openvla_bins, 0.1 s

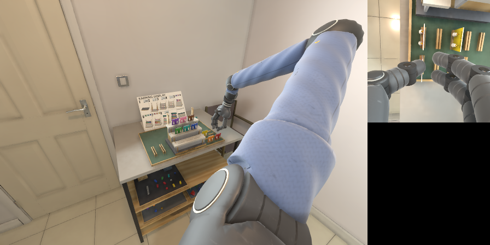R 244 37 1034, -23 83 51, -45 -56 70, 9, tips 0 -16 176, 15 15 178, -15 15 178. Base. Head -62 28. Camera 654, 0 -88 -48

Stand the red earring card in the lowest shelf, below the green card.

134 134 132 126 127 128 15 128 128 128 128 128 128 128 128 128 128 128 128 128 128
